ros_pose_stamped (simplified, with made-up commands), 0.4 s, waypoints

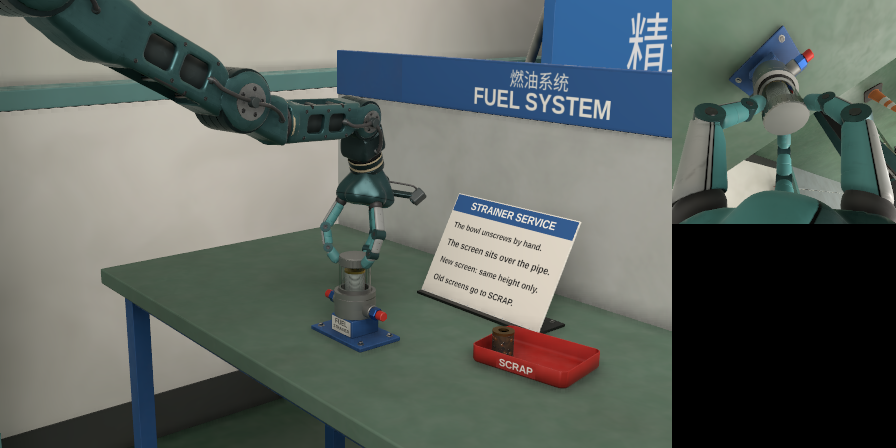R 636 60 141, -27 -9 -96, -90 -33 28, 50, tips 0 -32 152, 30 17 152, -29 17 152. Base. Camera -299 -1026 567, 61 75 -25, 77 -63 0
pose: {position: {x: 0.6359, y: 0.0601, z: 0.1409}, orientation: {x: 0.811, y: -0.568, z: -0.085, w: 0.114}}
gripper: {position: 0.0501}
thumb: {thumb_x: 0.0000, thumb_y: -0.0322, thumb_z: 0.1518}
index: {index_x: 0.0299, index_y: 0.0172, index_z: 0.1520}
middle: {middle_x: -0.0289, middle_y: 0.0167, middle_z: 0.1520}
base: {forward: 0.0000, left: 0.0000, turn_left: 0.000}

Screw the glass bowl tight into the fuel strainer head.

pose: {position: {x: 0.6346, y: 0.0596, z: 0.1410}, orientation: {x: 0.779, y: -0.609, z: -0.091, w: 0.114}}
gripper: {position: 0.0352}
thumb: {thumb_x: 0.0000, thumb_y: -0.0124, thumb_z: 0.1444}
index: {index_x: 0.0049, index_y: 0.0028, index_z: 0.1406}
middle: {middle_x: -0.0054, middle_y: 0.0030, middle_z: 0.1414}
base: {forward: 0.0001, left: 0.0000, turn_left: 0.000}
